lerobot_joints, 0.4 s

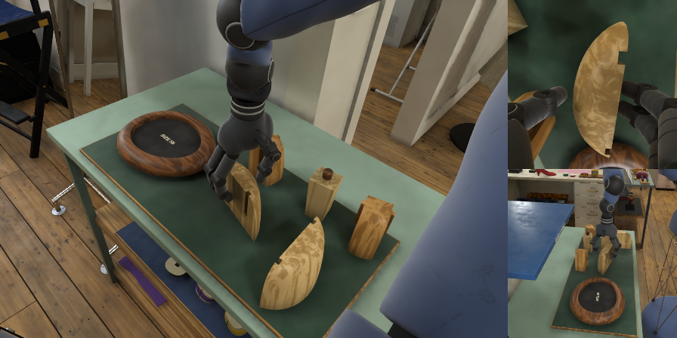R joints 123 10 -123 117 -53 18 44, 621 55 91, 0 0 -100, -86 52 0, 67, tips 0 -46 176, 15 44 178, -15 44 178. Torso joints 588. Camera 127 -187 626, 68 30 -67, 46 -89 6
{"j1.pos": 123.1, "j2.pos": 10.2, "j3.pos": -123.2, "j4.pos": 116.8, "j5.pos": -52.8, "j6.pos": 17.7, "j7.pos": 43.9, "grip.pos": 44, "thumb_x.pos": 0.0, "thumb_y.pos": -45.6, "thumb_z.pos": 176.3, "index_x.pos": 15.2, "index_y.pos": 43.6, "index_z.pos": 177.5, "middle_x.pos": -15.2, "middle_y.pos": 43.6, "middle_z.pos": 177.5, "t1.pos": 588.4}

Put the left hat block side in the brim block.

{"j1.pos": 123.1, "j2.pos": 10.3, "j3.pos": -123.1, "j4.pos": 116.9, "j5.pos": -52.8, "j6.pos": 17.6, "j7.pos": 44.0, "grip.pos": 38, "thumb_x.pos": 0.0, "thumb_y.pos": -40.6, "thumb_z.pos": 176.3, "index_x.pos": 15.2, "index_y.pos": 39.6, "index_z.pos": 177.6, "middle_x.pos": -15.2, "middle_y.pos": 39.6, "middle_z.pos": 177.6, "t1.pos": 588.5}
